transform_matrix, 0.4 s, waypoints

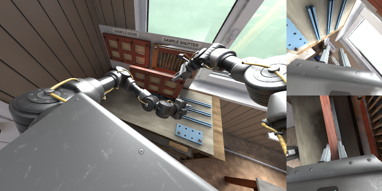R 629 137 238, -11 49 -87, 97 23 0, 22. L 499 -36 174, 69 -56 -46, 64 16 76, 29. Base. Head 34 54. Camera 108 41 707, 48 33 -81, 56 -83 0
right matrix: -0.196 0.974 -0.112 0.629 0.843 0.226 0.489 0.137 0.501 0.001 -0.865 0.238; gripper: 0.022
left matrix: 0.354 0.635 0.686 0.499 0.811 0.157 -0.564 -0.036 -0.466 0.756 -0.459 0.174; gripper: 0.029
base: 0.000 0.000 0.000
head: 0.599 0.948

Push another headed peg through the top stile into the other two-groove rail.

right matrix: -0.192 0.974 -0.119 0.628 0.846 0.225 0.484 0.137 0.498 -0.008 -0.867 0.230; gripper: 0.000
left matrix: 0.199 0.834 0.515 0.471 0.788 0.177 -0.590 -0.086 -0.583 0.523 -0.622 0.149
head: 0.598 0.948
